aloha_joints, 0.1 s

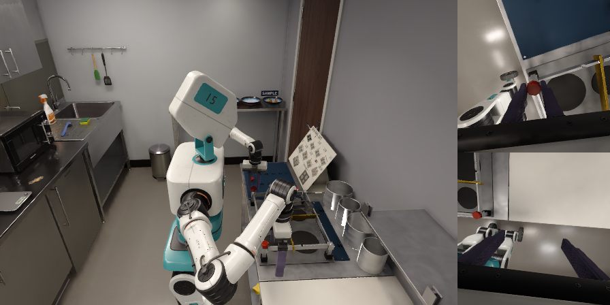R joints 113 74 -81 120 -67 113 -128, 330 -330 310, 0 0 -100, 0 -100 0, 128. L joints 79 81 -82 137 -93 89 139, 301 308 126, 0 0 -100, 99 -11 0, 31. Torso joints 401. Base. Camera 188 -986 1046, -2 88 -47, 100 2 -1
[1.379, 1.417, -1.436, 2.391, -1.628, 1.558, 2.432, 0.24, 1.970, 1.289, -1.410, 2.100, -1.175, 1.971, -2.239, 1.00, 0.401, 0.000, 0.000, 0.000]

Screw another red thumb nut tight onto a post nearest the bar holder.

[1.371, 1.415, -1.441, 2.388, -1.638, 1.550, 2.430, 0.17, 1.971, 1.289, -1.410, 2.101, -1.175, 1.971, -2.239, 1.00, 0.401, 0.000, 0.000, 0.000]
